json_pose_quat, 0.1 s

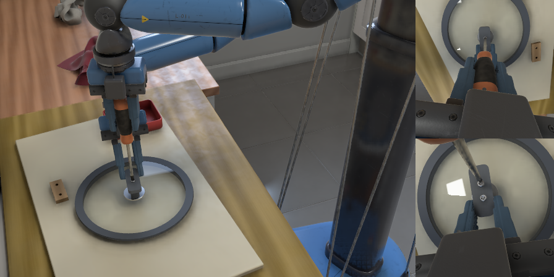R 526 -220 64, 29 51 -81, 87 -49 0, 26. L 545 -189 219, 1 2 -100, 73 -68 -1, 29. Base. Camera 972 492 801, -54 -57 -62, -72 69 -1
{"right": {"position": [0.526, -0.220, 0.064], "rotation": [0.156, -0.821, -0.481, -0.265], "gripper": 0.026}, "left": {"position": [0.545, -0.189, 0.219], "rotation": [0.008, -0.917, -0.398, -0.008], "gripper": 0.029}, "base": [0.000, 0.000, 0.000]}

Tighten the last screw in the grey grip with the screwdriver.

{"right": {"position": [0.527, -0.219, 0.064], "gripper": 0.000}, "left": {"position": [0.545, -0.189, 0.212], "rotation": [0.005, -0.983, -0.184, -0.005], "gripper": 0.019}}
